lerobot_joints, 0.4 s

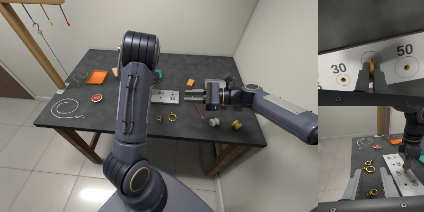R joints -11 57 29 78 41 58 71, 412 216 215, -43 87 -25, 89 45 4, 30. L joints 3 36 -43 82 9 58 155, 457 481 57, -1 0 -100, 28 -96 0, 6. Torso joints 442. Camera 31 50 650, 48 40 -78, 64 -77 0
{"right_j1.pos": -10.8, "right_j2.pos": 56.6, "right_j3.pos": 29.1, "right_j4.pos": 78.4, "right_j5.pos": 40.8, "right_j6.pos": 58.5, "right_j7.pos": 70.8, "right_grip.pos": 27, "left_j1.pos": 2.8, "left_j2.pos": 36.0, "left_j3.pos": -43.5, "left_j4.pos": 81.7, "left_j5.pos": 9.4, "left_j6.pos": 58.2, "left_j7.pos": 154.8, "left_grip.pos": 5, "t1.pos": 442.2}

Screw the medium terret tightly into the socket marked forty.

{"right_j1.pos": -10.8, "right_j2.pos": 56.6, "right_j3.pos": 29.1, "right_j4.pos": 78.4, "right_j5.pos": 40.8, "right_j6.pos": 58.5, "right_j7.pos": 70.8, "right_grip.pos": 27, "left_j1.pos": 10.0, "left_j2.pos": 32.8, "left_j3.pos": -30.7, "left_j4.pos": 82.0, "left_j5.pos": -0.8, "left_j6.pos": 57.3, "left_j7.pos": 105.5, "left_grip.pos": 0, "t1.pos": 442.1}
